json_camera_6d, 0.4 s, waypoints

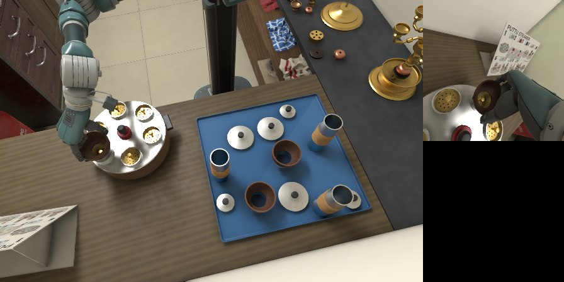R -338 10 724, 5 41 91, -55 77 -32, 59, tips 15 -4 125, 15 96 126, 7 45 63, -10 42 56, -22 42 51. Base. Camera 811, -5 -43 -90
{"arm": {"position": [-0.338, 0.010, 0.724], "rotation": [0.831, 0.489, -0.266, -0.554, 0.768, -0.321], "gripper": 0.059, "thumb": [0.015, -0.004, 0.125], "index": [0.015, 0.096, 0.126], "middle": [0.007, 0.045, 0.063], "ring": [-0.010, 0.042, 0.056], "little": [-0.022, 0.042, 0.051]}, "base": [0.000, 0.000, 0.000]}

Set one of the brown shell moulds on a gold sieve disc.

{"arm": {"position": [-0.338, 0.015, 0.734], "rotation": [0.831, 0.488, -0.267, -0.554, 0.768, -0.322], "gripper": 0.044, "thumb": [0.016, 0.021, 0.127], "index": [0.016, 0.072, 0.128], "middle": [0.007, 0.045, 0.064], "ring": [-0.010, 0.043, 0.057], "little": [-0.022, 0.042, 0.051]}, "base": [0.000, 0.000, 0.000]}
